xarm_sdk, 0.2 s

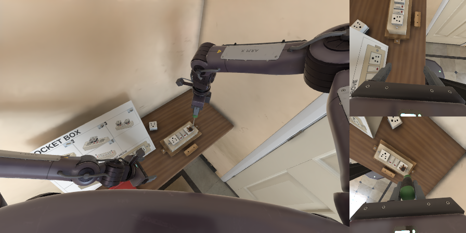R 544 -66 207, 0 0 -100, 98 -18 0, 29. L 293 138 92, 32 -37 -87, -75 -66 0, 88. Base. Head 4 57. Camera 125 7 777, 55 4 -84, 7 -100 0
right.set_servo_cartesian([544.0, -66.0, 207.5, -179.9, -0.2, 79.8])
right.set_gripper_position(223)
left.set_servo_cartesian([292.7, 138.0, 91.6, 179.9, -29.2, -48.5])
left.set_gripper_position(682)
base.move(0.0, 0.0, 0.0)
head.move(4.0, 56.6)

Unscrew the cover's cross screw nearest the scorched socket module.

right.set_servo_cartesian([544.3, -64.9, 204.8, -179.8, -0.2, 109.8])
right.set_gripper_position(0)
left.set_servo_cartesian([293.0, 138.1, 91.8, 179.9, -29.2, -48.5])
